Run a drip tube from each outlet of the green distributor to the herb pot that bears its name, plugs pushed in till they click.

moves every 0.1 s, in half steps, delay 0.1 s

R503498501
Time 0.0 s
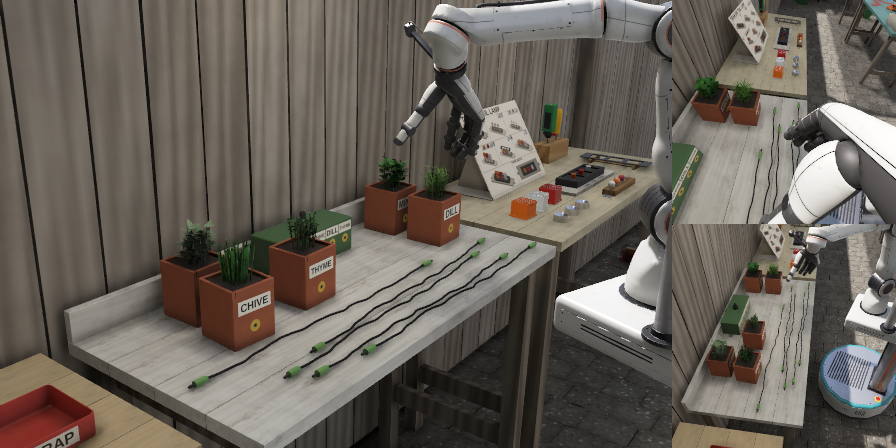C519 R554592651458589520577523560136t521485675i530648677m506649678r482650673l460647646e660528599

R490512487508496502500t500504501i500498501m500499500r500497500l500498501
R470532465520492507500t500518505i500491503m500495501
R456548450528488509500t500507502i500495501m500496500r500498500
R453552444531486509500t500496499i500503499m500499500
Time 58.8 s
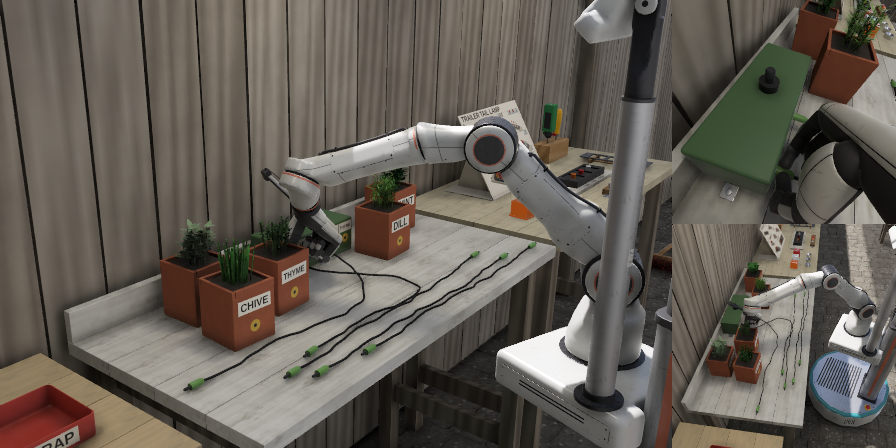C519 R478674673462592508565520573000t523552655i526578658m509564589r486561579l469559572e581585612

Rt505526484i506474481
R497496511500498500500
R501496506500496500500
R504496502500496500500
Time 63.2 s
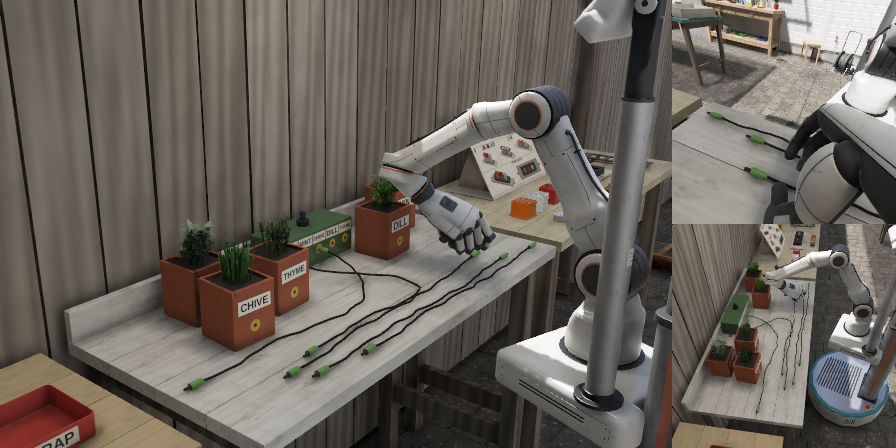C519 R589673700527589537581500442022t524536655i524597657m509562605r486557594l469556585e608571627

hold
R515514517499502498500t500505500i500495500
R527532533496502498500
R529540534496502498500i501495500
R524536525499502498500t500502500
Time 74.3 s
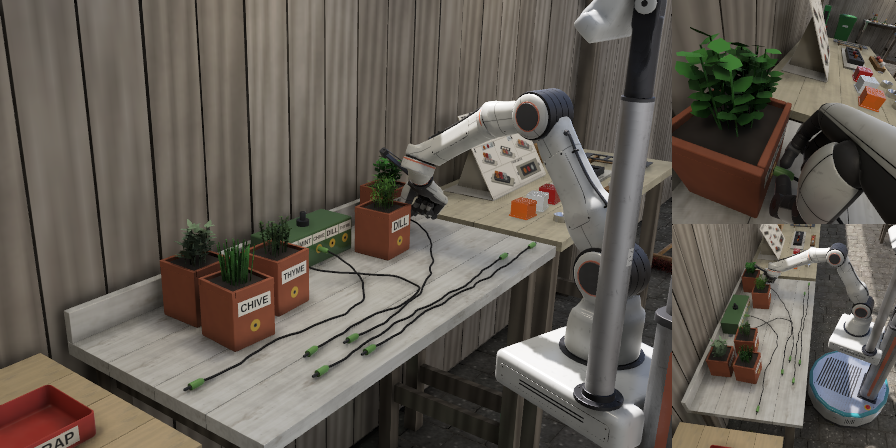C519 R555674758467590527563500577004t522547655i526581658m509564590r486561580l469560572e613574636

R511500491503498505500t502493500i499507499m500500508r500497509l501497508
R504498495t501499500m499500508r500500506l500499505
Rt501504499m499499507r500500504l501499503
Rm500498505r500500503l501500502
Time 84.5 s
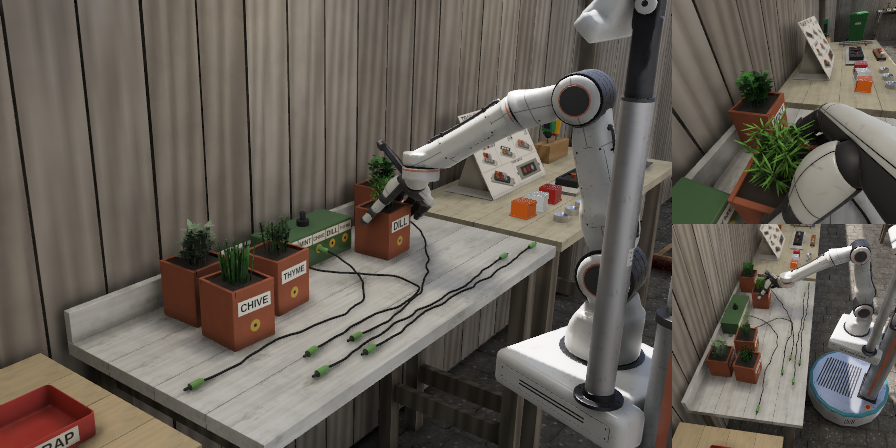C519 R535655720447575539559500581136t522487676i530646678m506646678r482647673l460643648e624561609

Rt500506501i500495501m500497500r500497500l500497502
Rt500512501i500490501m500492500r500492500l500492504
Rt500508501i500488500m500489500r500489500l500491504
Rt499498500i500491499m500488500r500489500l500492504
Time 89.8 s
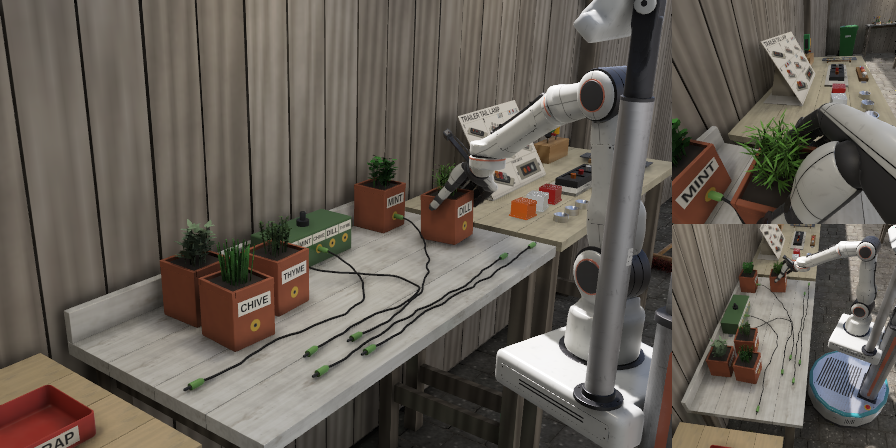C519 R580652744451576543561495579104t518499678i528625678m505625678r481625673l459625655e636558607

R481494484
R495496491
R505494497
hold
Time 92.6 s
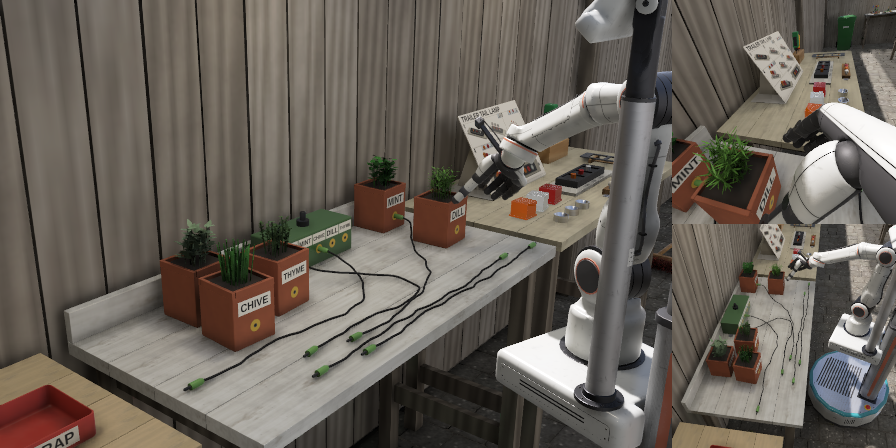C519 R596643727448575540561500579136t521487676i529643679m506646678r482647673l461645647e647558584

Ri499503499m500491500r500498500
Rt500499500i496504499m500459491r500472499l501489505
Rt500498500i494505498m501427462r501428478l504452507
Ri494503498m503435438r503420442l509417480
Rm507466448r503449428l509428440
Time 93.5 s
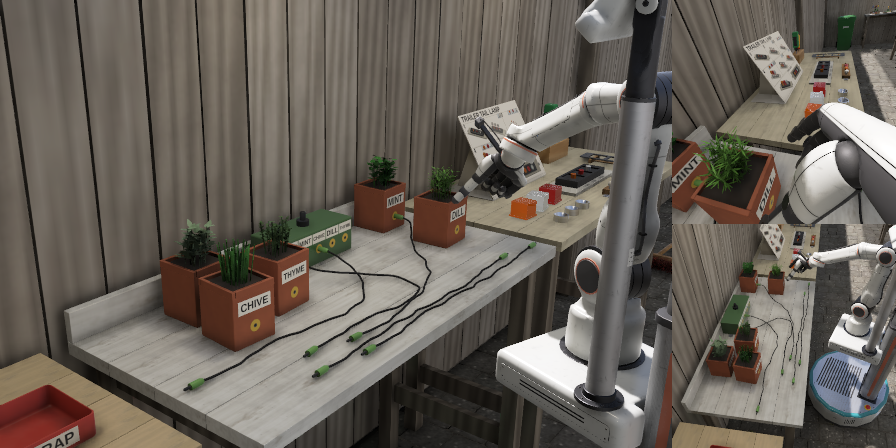C519 R596643727448575540561500579100t521484675i522648676m509562608r486557596l469555589e647558584

R503504493497506499500t500507501i499487502
R505512485496518498500t500512501i500482502
R506518478495528499500t500513501
R504518476496530500500i500490500
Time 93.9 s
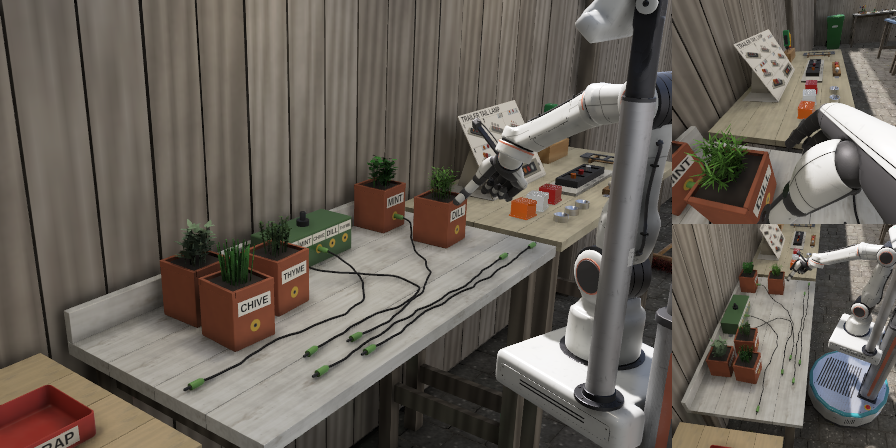C519 R597644725452576543568501574083t521493676i521632678m509562605r486557594l470555585e647558584

R506520478495530499500i500489500
R506520478495530499500i500489500
R506518478495530499500t500502498i500489500
R504518476495530499500t500508499i500489492
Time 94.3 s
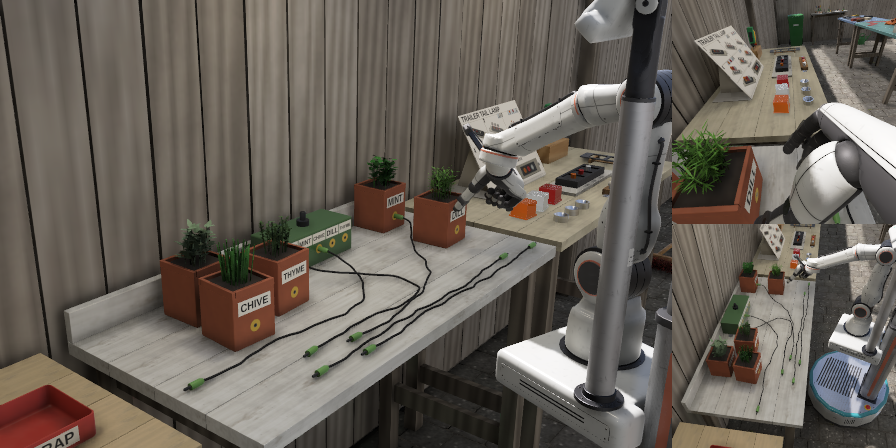C519 R598649721463578550583503556069t521500677i521619678m509562605r486557594l470555585e648558586

R504520479495530499500t500511500i500489486
R504520479493528500500t500512500i502489480
R504520479493528500500t500512500i502490487
R506520478495530499500t500511496i501496494
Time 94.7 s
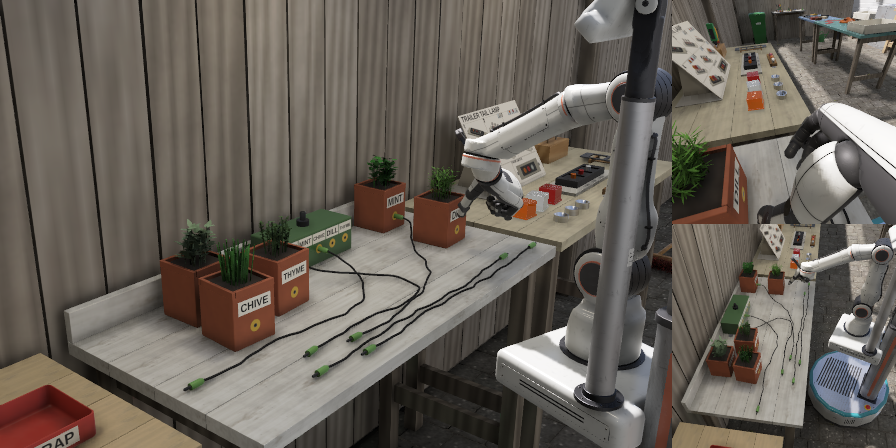C519 R600653716475580554593504536047t521514677i523602659m509562605r486557594l470555585e645557592

R505520481495530499500t500510491i500498499
R505520481493528500500t501511482
R504520479493528500500t502511482
R506518478493530500500t501509494i501496498r500500499
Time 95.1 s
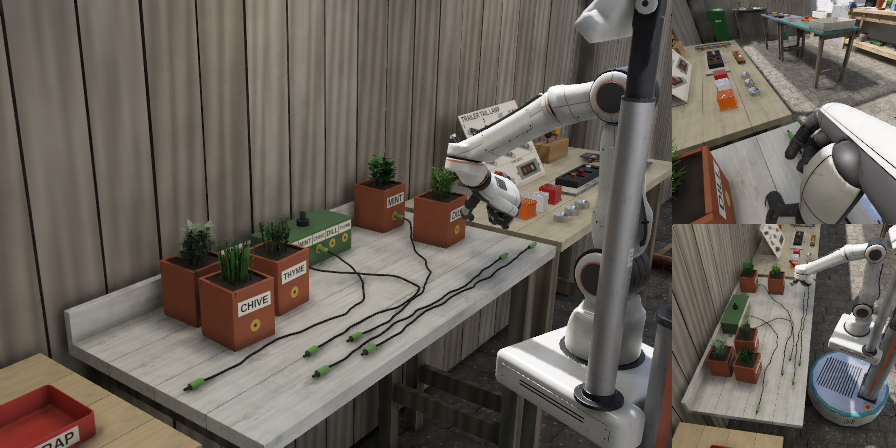C519 R602657712488582555599505515029t523530662i524598657m509562605r486557594l470555585e639557598

R505518481495530499500t500509503i502487495m500500496r500501496l500501497
R505520481495530499500t500500497i500501500m499500500r500501500l500501500
R505520481493528500500i499505502m500500501r500500501l500500501
R505520481493528500500t501497495
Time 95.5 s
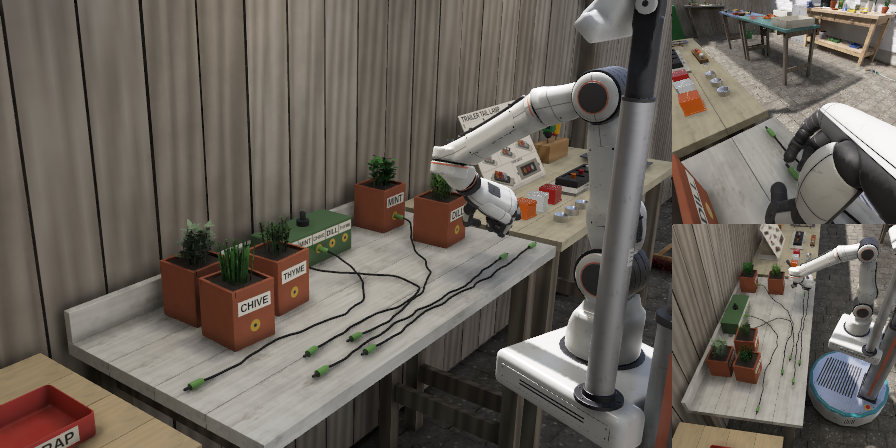C519 R603662707501585553600504492020t523537657i524594655m508562604r486558593l470556584e633559605

R508520481495530499500t500504498i500497499
R506518483496530500500t500501500i500500501
R506518483496530500500i500501500
R506518483495528499500
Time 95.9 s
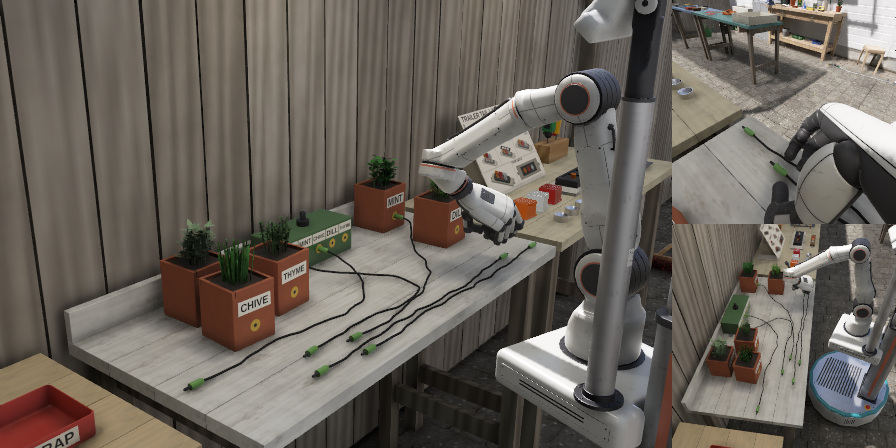C519 R605666703512586549595504470021t524537654i524596656m509562605r486557594l470556585e626561611

R508518481493528500500
R508518481493530500500
R506518483496528500500
R506520483496528500500
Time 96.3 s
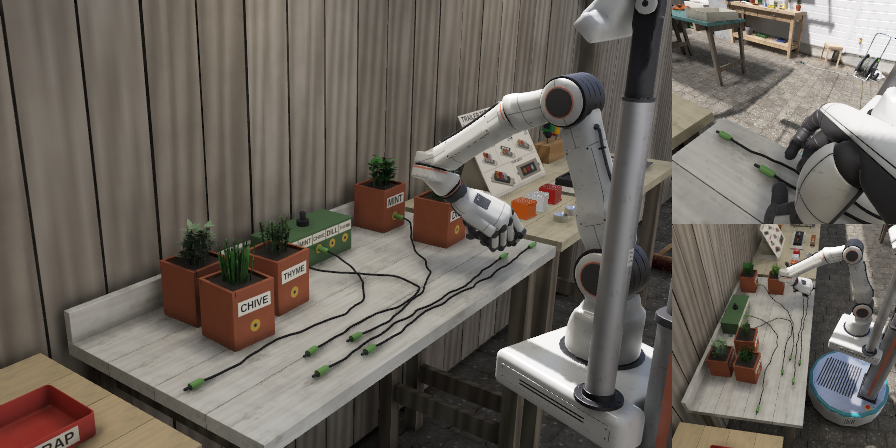C519 R607670699523588541586501450022t523536654i524598656m509562605r486557594l470556585e621563618

R506514487496520500500
R504506495497510499500
hold
hold
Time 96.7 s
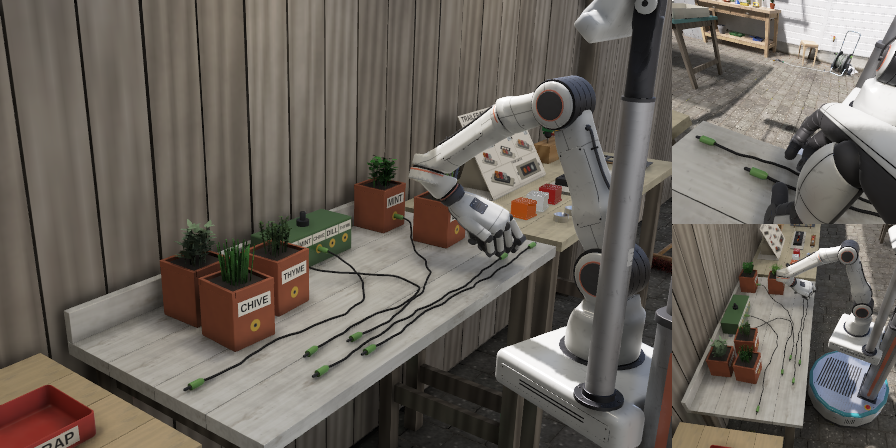C519 R608673697528589536579500439022t523536654i524598656m509562605r486557594l470556585e618565622

R514510515499502498500t501504500i500497500
R524524532496504498500t501505500i501495500
R524532537496504498500
R520530530499502498500t500502500i500495500
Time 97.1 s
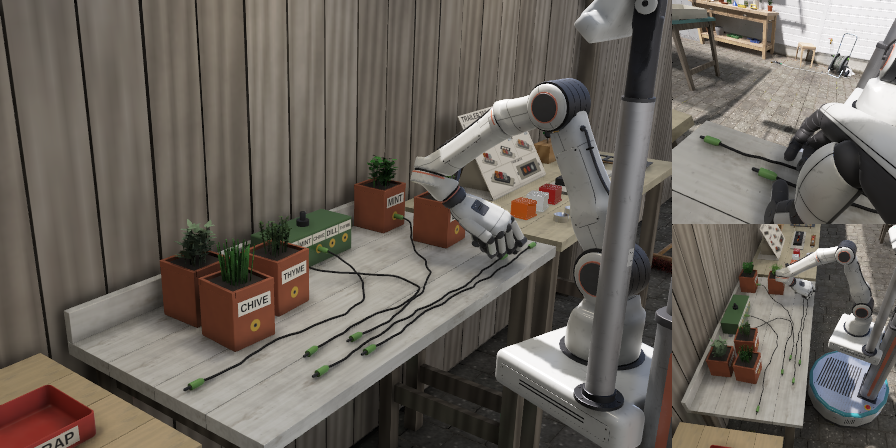C519 R611676701530589534578497438017t524540654i524594656m509562605r486557594l470556585e617567626

R512526516t500501500i500496500
R505520504500500500500t500501500
R502516499t500503500i500498500
R500512500t500501499i500497499
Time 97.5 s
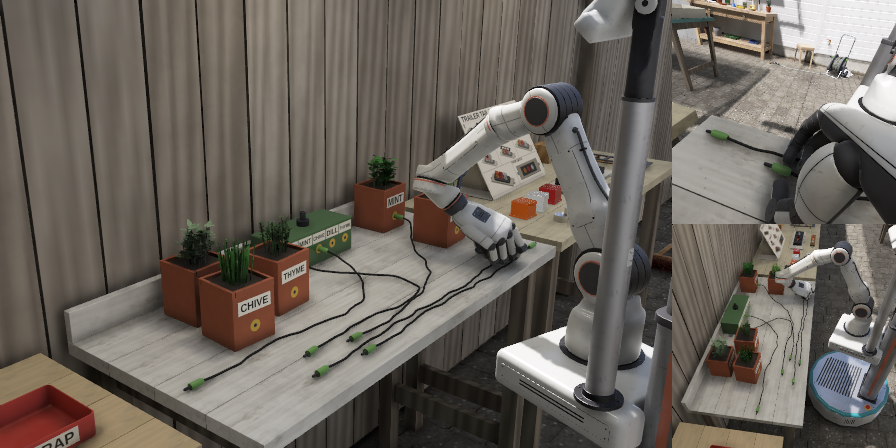C519 R613682704531589533578496437013t524542654i525590656m509562605r486557594l470556585e615570631

R501506497t501509496i502490496m500500497r500500497l501500497
R501504497t501516494i503483492m500500495r500500496l501501496
Rt501515495r500500496
Rt499493504i498509504m500500503r500500503l500500502
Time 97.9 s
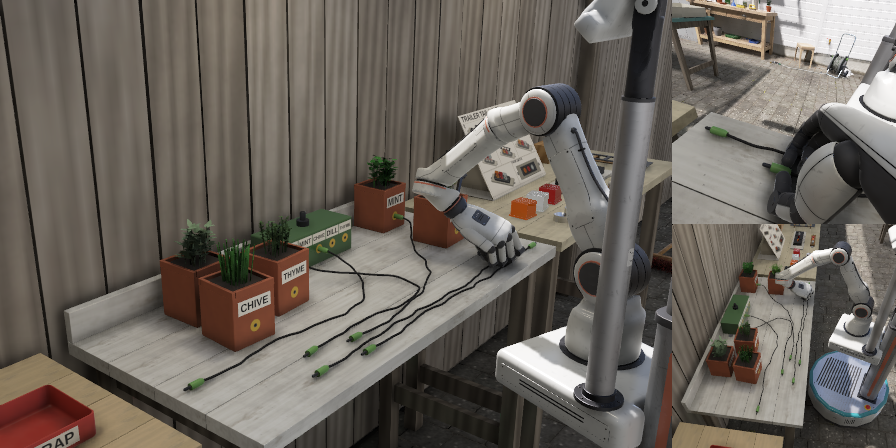C519 R613684704531589533578496437000t525551651i526580652m509562601r486557590l470556581e615571632

Rt499491504i498511505m500500503r500500503
Rt498490504i498512505m500500503r500500503
R502504499t498491504i499503502m500500502l500500501
Rt498493503i500501501
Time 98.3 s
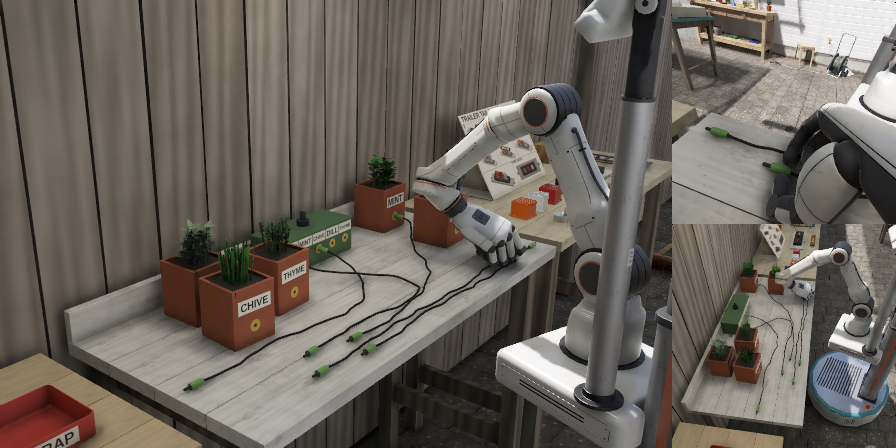C519 R613683704531589533578497437009t525546654i525590657m509562604r486557593l470556584e615571632

hold
Rt498494503
hold
Rt497495503i499500500
Rt498503501i500495500
R501502502t499504501
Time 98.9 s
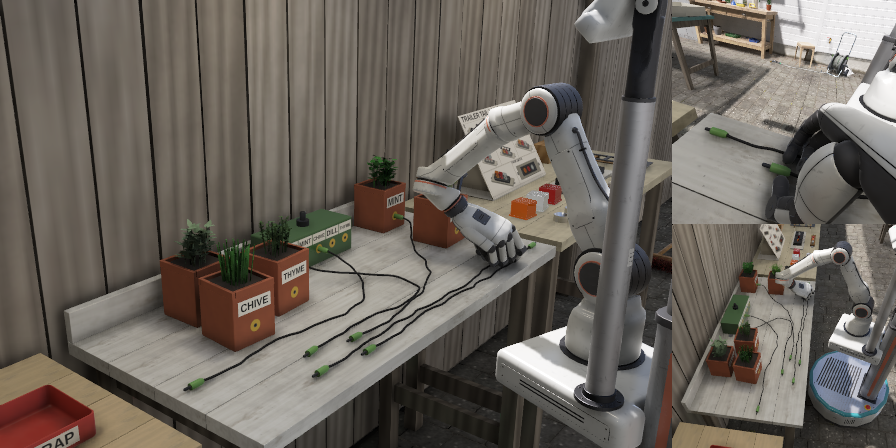C519 R613683704530589534578497437009t525545654i525589657m509561605r486557593l470556584e615570631

R502500499i501495500
Rt499503500i500495500
R503502498t499503500i500495500
Rt499503500i500495500
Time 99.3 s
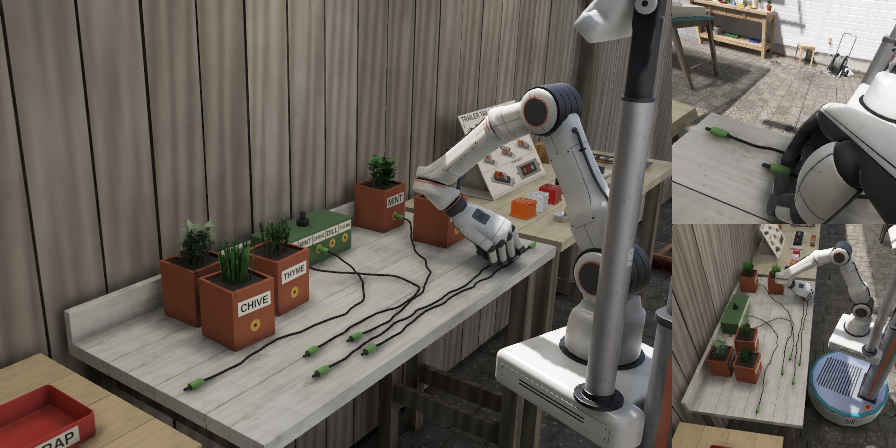C519 R612683704530589533578497437002t525549655i525583657m509561605r486557593l470556584e615570631

Rt500503500i501494499
Rt500500499i501498498
Rt500504498i501496497m500500497r500501498l501500498
Rt500507497i501493496m500499495r500500496l501501496
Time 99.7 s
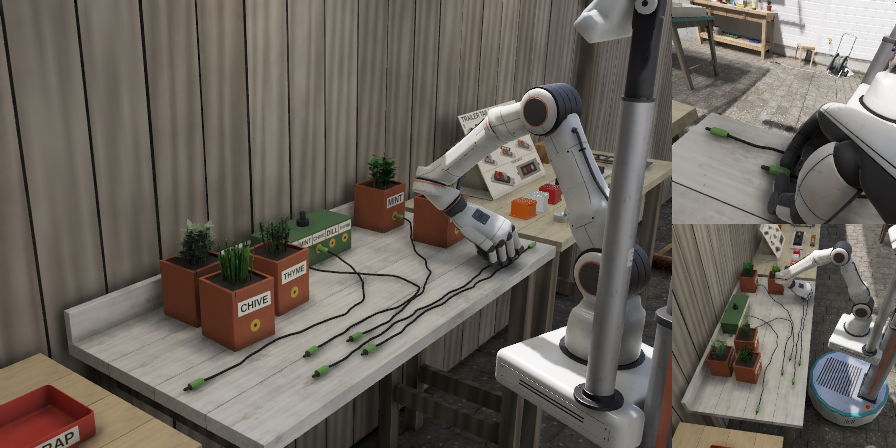C519 R612683704531589533578497437000t525549654i526580657m509562605r486557593l470556584e615570631

Rt500508497r500500496
Rt500509497i501492497m500500495r499500496l501501496
Rm500500495r499500496l501501497
R502492499m500500496r500501496l500501497
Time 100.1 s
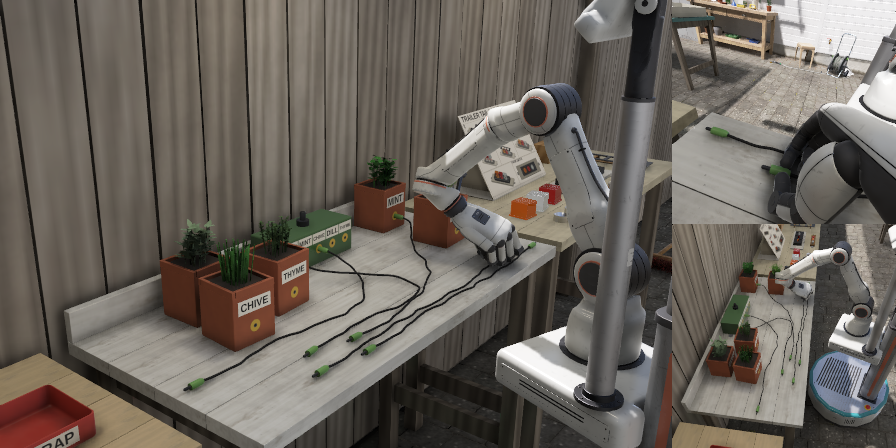C519 R612683704531589533578497437000t525550654i526578656m509561598r486557588l470557579e615570632

R502482499m500500496r500501496l500500497
R499462498500498500500t501508497i501493497m500500496r500501496l500501497
R492444498500496500500t501505498i501496498m500500496r500501496l500501497
R474444499500486500500t501504498m500501497l500501497
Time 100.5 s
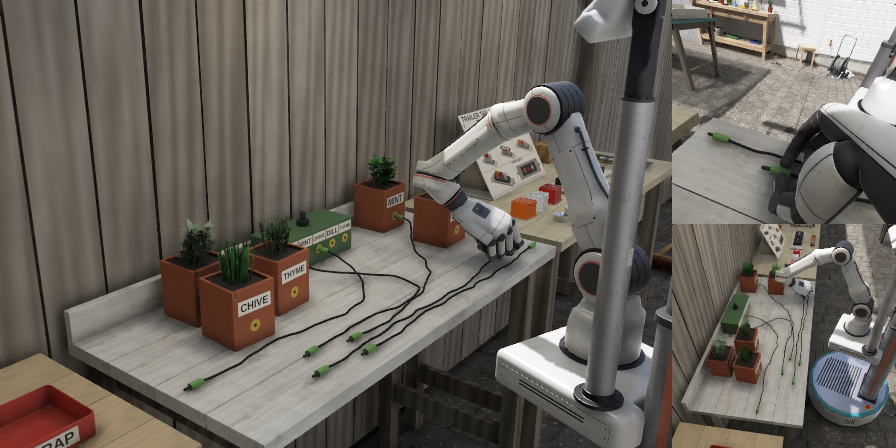C519 R612677704530589533579497438000t524550654i526578657m510561593r486558583l469558575e616569630

R451462499500472500500t501505498m500502498r499502498
R436476499502464499500t501506497i501494497m500502498r499502498
R433482498502464499500t501507497i501493497m500502498
R433486498501464502500t501508496i501492496r500501499
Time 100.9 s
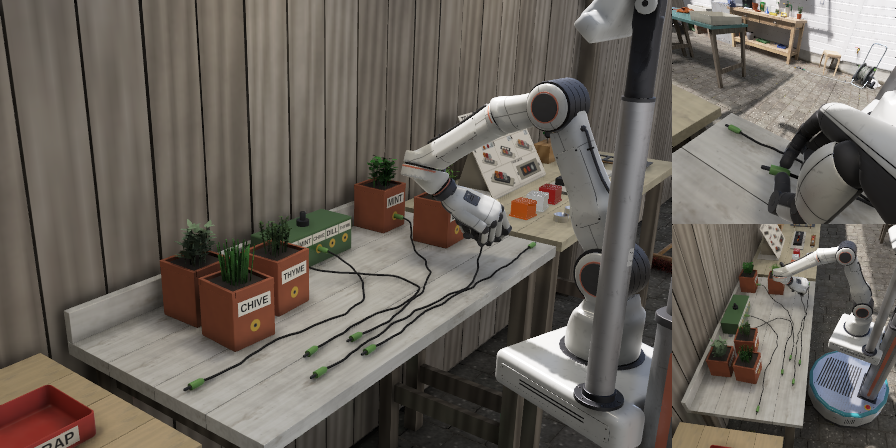C519 R600670704523589539590496456000t525550654i526579657m510563590r486560580l469559573e616567624

R434488500499462503500t501509496r500501499
R434490500499462503500
R433490501501462502500
R437492500501464502500
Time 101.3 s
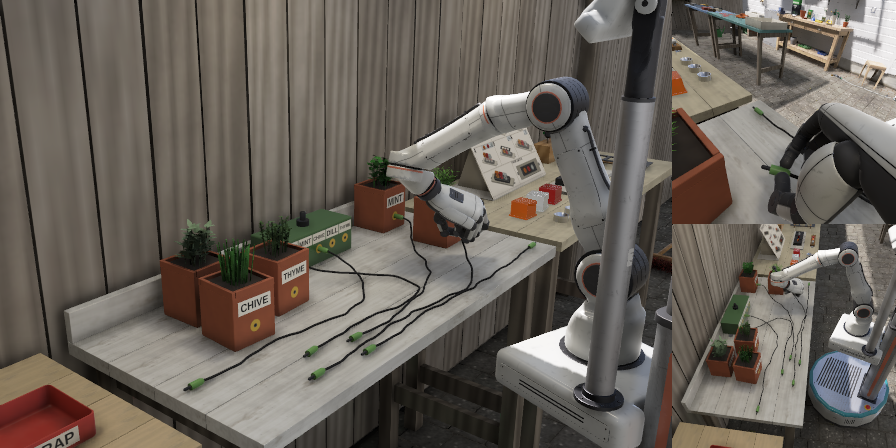C519 R585667705511590543598497482000t525550654i526578657m510564589r486561580l469559573e615566619

R436494501499462503500
R436496501500462504500
R434496500500462504500
R434496500501462502500
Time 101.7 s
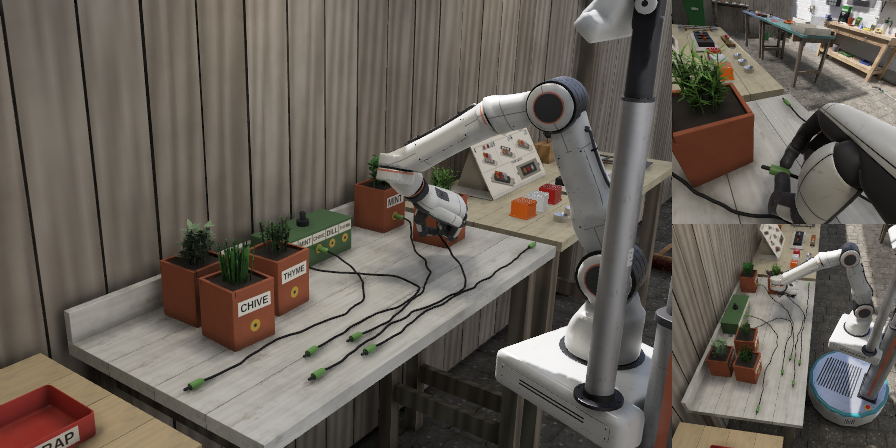C519 R569667705497590544599498511000t525550654i526578657m510564589r486561580l469559573e613565615

R436498501501462502500
R437500503499462503500
R435502504500462504500
R435504504500462504500
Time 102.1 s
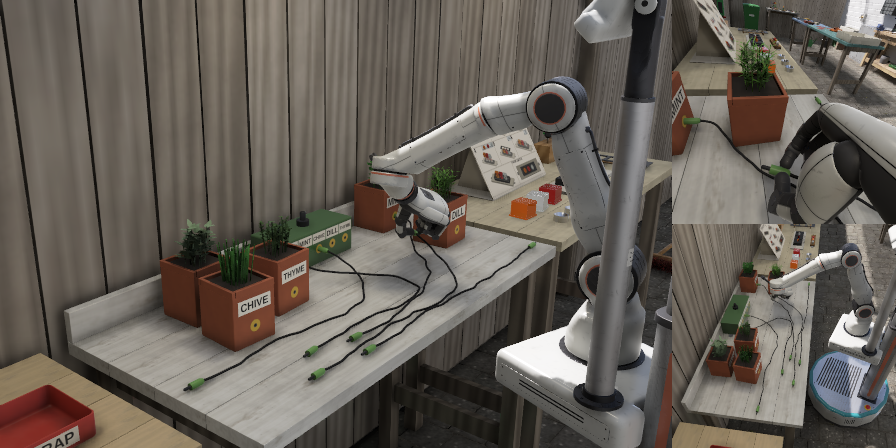C519 R554667705485590542593498538000t525550654i526578657m510564589r486561580l469559573e613565613

R434504502499462503500
R434504502499462503500
R433508505500462504500
R437512503500462504500
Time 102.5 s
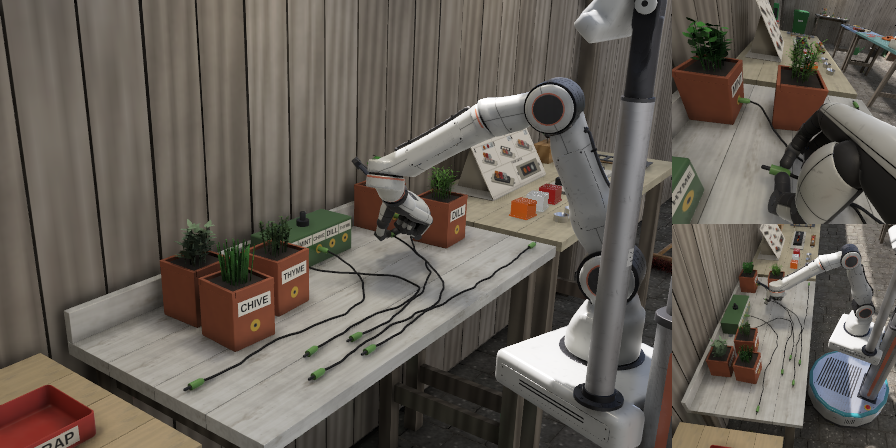C519 R538668706473590535578499562000t525550654i526578657m510564589r486561580l469559573e611565613

R437512503499462503500
R453508503499472503500
R480504502
hold
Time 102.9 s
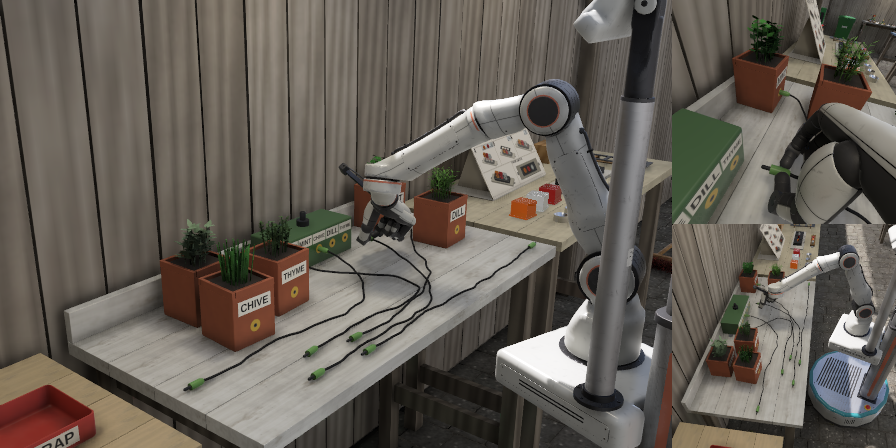C519 R525671706466590528562500578000t525550654i526578657m510564589r486561580l469559573e609566613

Rt501508497i501493497
R503496501501500502500t501505498i501496498l500501499
Rt501504498i501497498
R498500501m500500501l501500500
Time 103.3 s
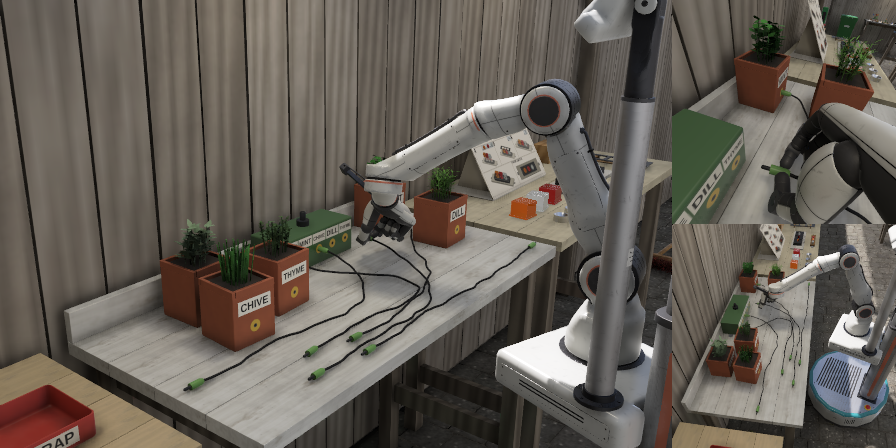C519 R525671706465589528562500579000t525550654i526579657m510564589r486561579l469560572e610566613

R484508512499504498500r500500501l501499501
R468512521496508498500
R465512523496506498500
R473508521499504498500t500505498i500495498
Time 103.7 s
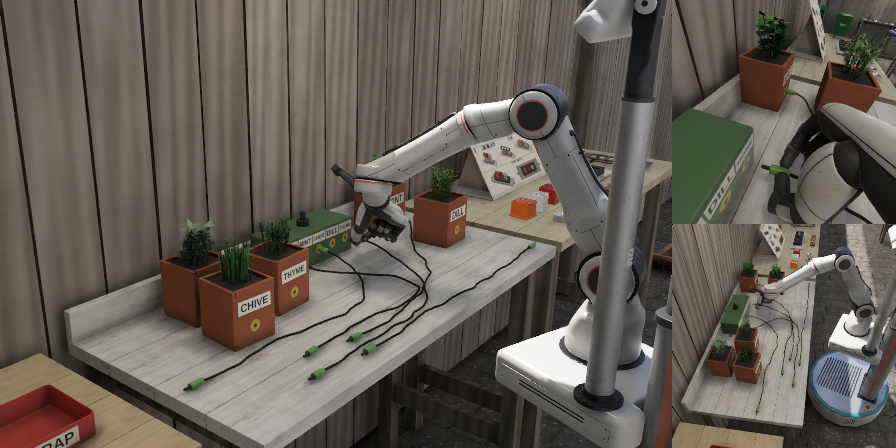C519 R520673709467590528565500576000t525550654i526579657m510564590r486561580l469559573e605569616

R488502512t501506498
R499498503t501507497i501494497r499501499
Rt501506497m500500499
Rt501504498i501496498
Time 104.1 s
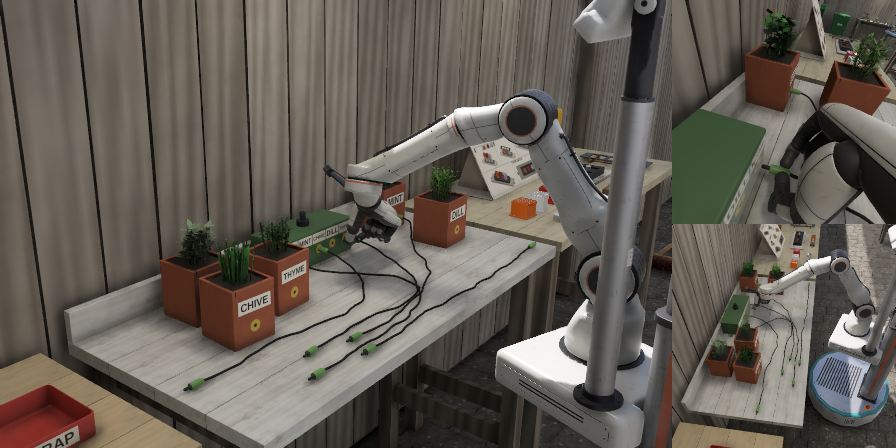C519 R518674711468591528566500575000t525551654i526579657m510564590r485561580l469559573e600572619

R500498500m499500500
R497498502500498500500
R493496504499496498500
R494496506t500504498m500499501r500500501
R496498505
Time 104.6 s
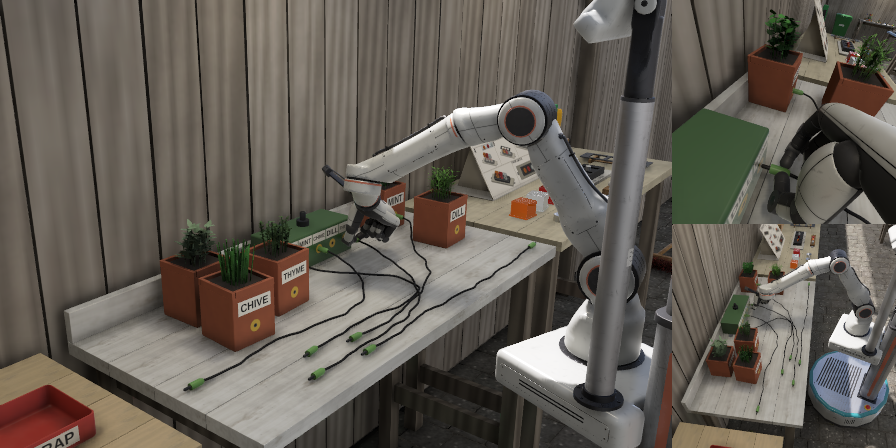C519 R516674712468591527564500577000t526550654i526579657m509564589r485561580l469559573e600573619

hold
hold
Rt501505498i501495498r500500499
Rt501506497i501494497
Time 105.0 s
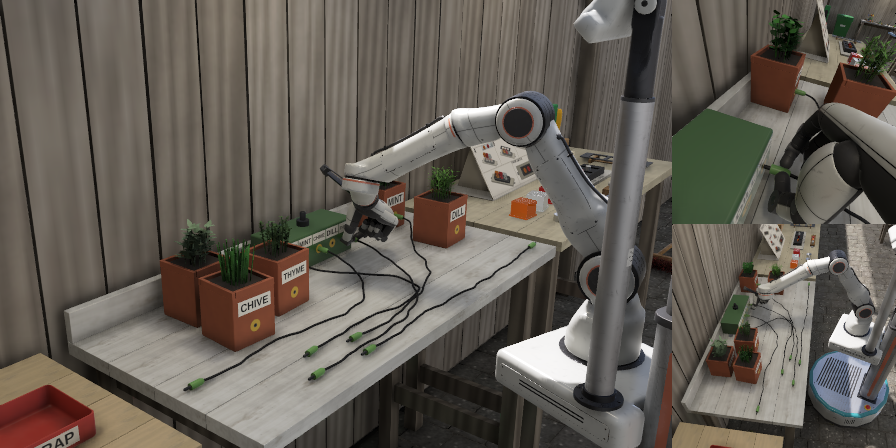C519 R516674712468591527564500577000t525551654i526579657m509563590r485561581l469559573e599573619

R498496501t502512495i502489494m500500502r500499501l501500501
R497496502t502519491i503482490
Rt504525486i505476485m501500500r499500500
R497498502t504526485i504475483r500501499l500500499
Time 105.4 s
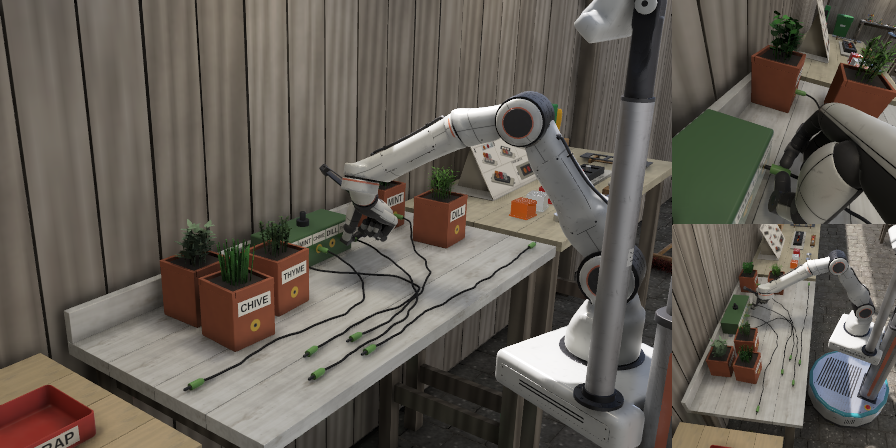C519 R515674713468591527564500576000t525552654i527579657m509563592r486560581l469559574e599573620

Rm500501498r500501498
hold
R498496504
R496496505
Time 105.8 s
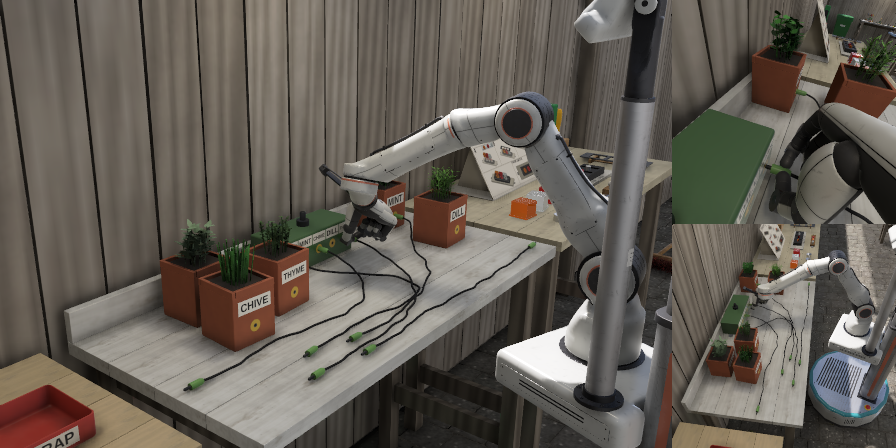C519 R515674713468591527564500576000t524552654i526579657m509564590r486561580l469559573e599573620

R491496508500504500500
R487496510500508500500
R485496509500506500500
R486496511500504500500
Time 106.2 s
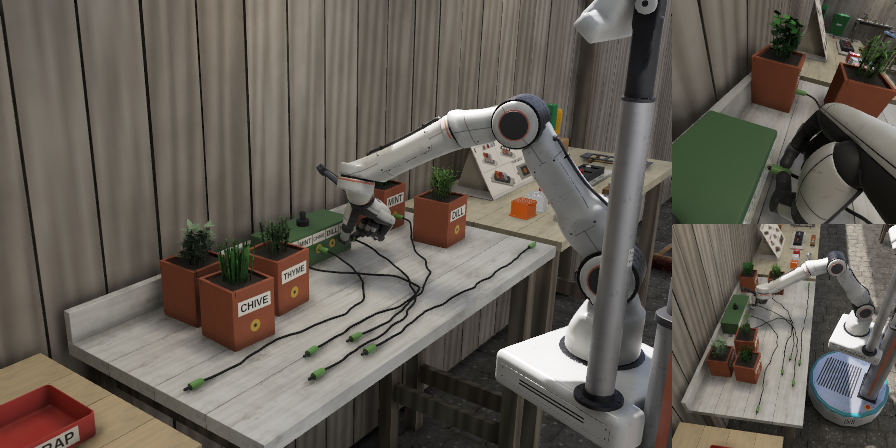C519 R514674713469591528567500574000t524552654i526579657m509564590r486561580l468559573e597575621

R484496512
R487496513
R489494509
R489494509501498502500
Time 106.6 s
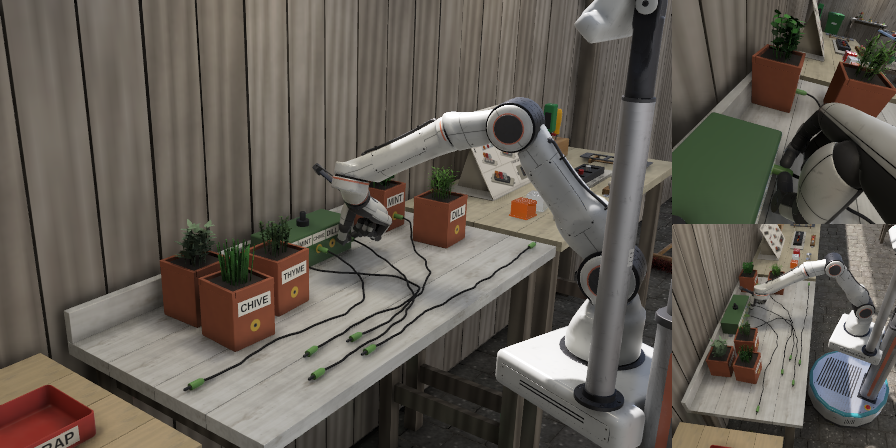C519 R513674714470591528568500573000t522552654i526579657m509564590r486561580l468559573e595577622

R492494507
R498494504501496502500
R501494502500494500500
R504496500500494500500
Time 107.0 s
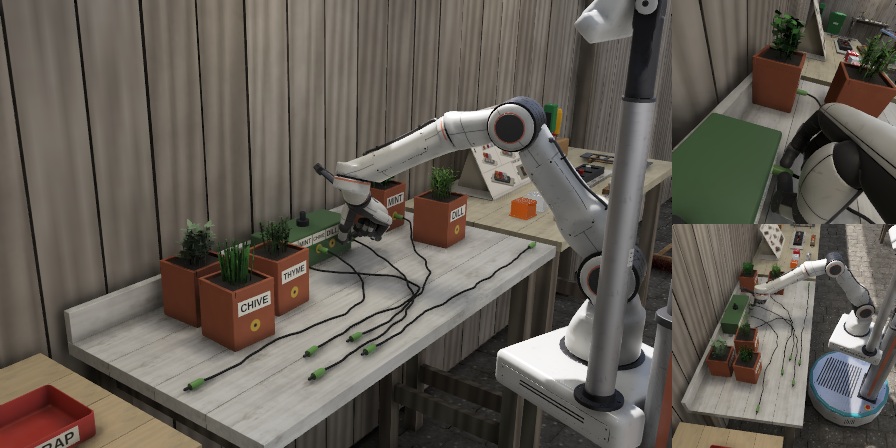C519 R513674715469591528567500574000t522552654i526579657m509564590r486561580l468559573e596576621

hold
hold
R501494502t504522488i504478486
R499494503t502509496i502490495
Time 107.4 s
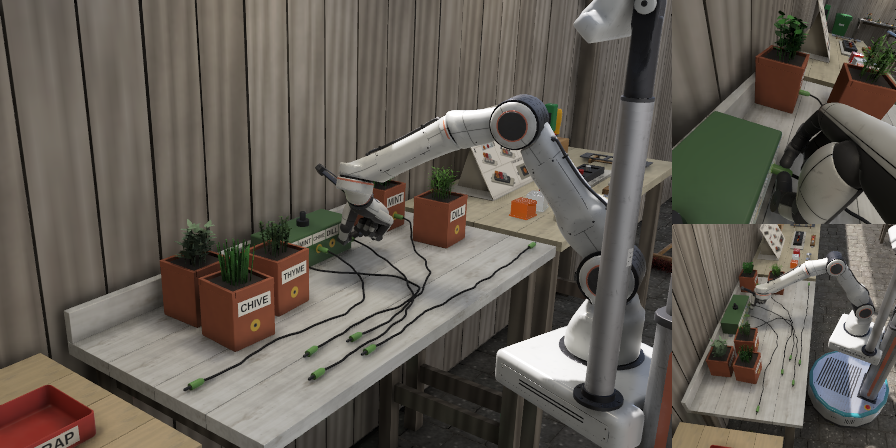C519 R513674714468591527565500576000t523552654i526579657m509564590r486561580l468559573e597575621

Rt500499500i499500500
R500494500i499501500
R503496498t501498500i500502500
R505496497t500498500i500502500
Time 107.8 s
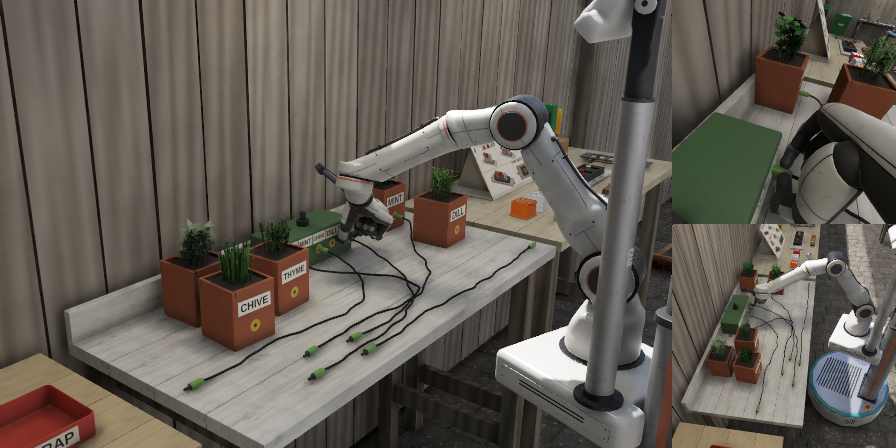C519 R513673715468591527565500576000t522551654i526580657m509564590r486561580l468559573e597575621

R505494497t500495500i500505500m500500501r500500501l500500501
R507490496t501490500i499511499m500499507r500498506l500500504
R509478495t500486501i498515499m500497510r500498505l501498504
R515462493t500490502m500498511r500496506l502497508
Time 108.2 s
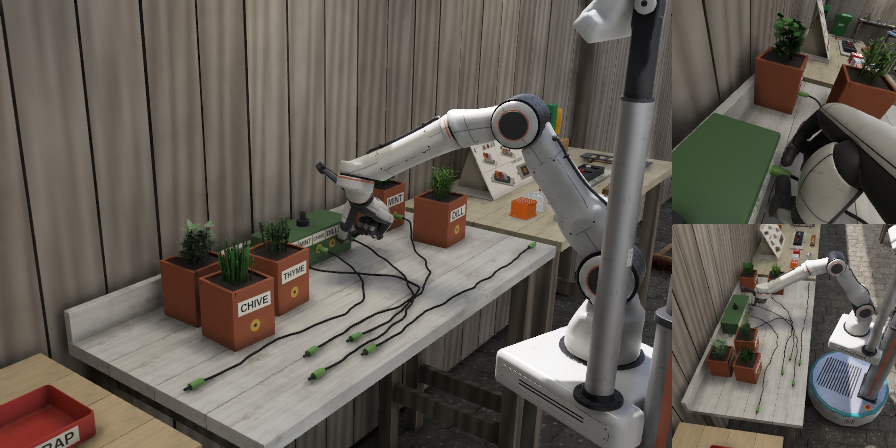C519 R513672714468591527565500576008t523545654i526586657m509564592r486560582l468559574e598574620

R538454489500508500500t500495500m500500508r500497505l501499505
R563452488500518500500r500498505l500500504
R582466493500528500500m500500502l500500502
R595482499499534498500m500500501r500500503l501499503
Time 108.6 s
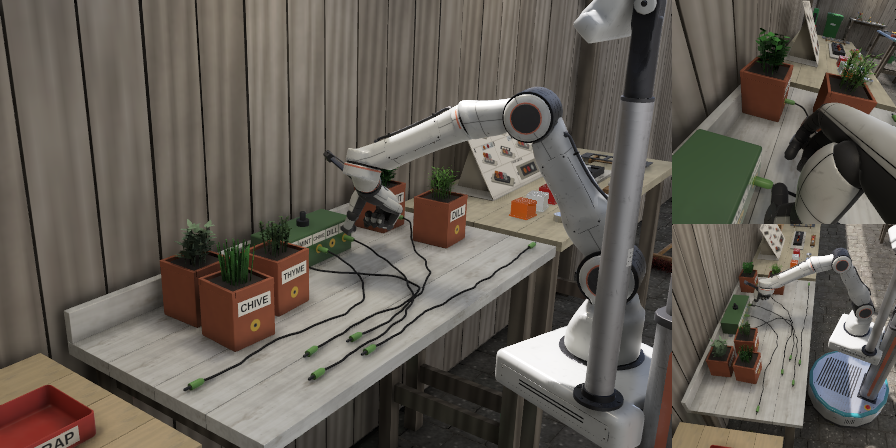C519 R521664712470591530570500571023t523535655i524597656m509562604r486556590l469557581e604570617

R600492503501538497500m500500501
R600494503502538499500r500501502
R600498500502540499500
R603500501501540497500r500501501
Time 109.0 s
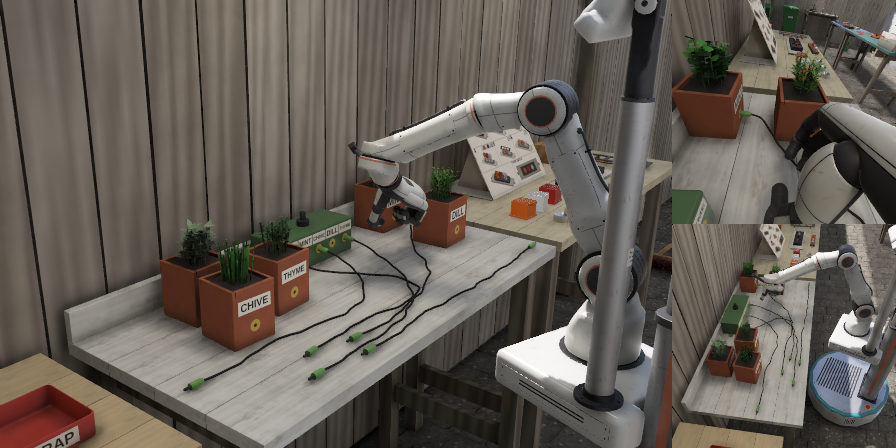C519 R541661713478590537586500551023t523535654i524598656m509562605r486556593l470556584e610566616

R602502502499540498500
R603504504499542498500
R601504505501540497500
R601506505501540497500
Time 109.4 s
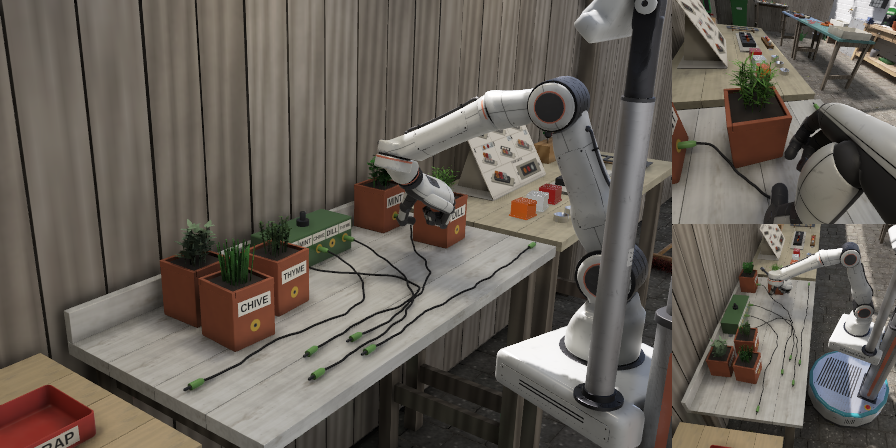C519 R563661713489590542597500524023t523535654i524598656m509562605r486557594l470556584e615565616

R601508505502540499500
R601512505502540499500
R600512503501540497500
R603514504501542497500
